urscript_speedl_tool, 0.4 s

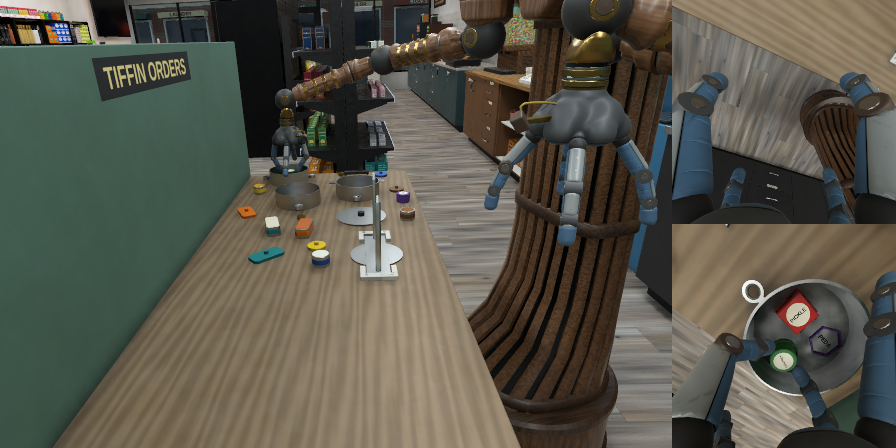R -214 492 1850, -1 100 -2, -100 -1 4, 43, tips 0 -31 179, 143 0 160, 0 31 179, -142 0 161. L 347 259 665, 0 100 0, -91 0 40, 195, tips 0 110 179, 110 0 179, 0 -110 179, -110 0 179. Base. Camera 537, -2 38 93, 100 5 0

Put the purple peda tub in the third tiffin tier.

speedl(in_tool([0.001, 0.000, -0.005, 0.00, 0.00, 0.00]), a=5) # right
rq_move(199) # right
set_thumb([0.000, 0.000, 0.000]) # right
set_index([0.002, 0.000, -0.003]) # right
set_middle([0.000, 0.000, 0.000]) # right
set_ring([-0.003, 0.000, -0.001]) # right
speedl(in_tool([0.000, 0.000, 0.000, 0.00, 0.00, 0.00]), a=5) # left
rq_move(0) # left
set_thumb([0.000, 0.000, 0.000]) # left
set_index([0.000, 0.000, 0.000]) # left
set_middle([0.000, 0.000, 0.000]) # left
set_ring([0.000, 0.000, 0.000]) # left
set_base([0.000, 0.000, 0.000])
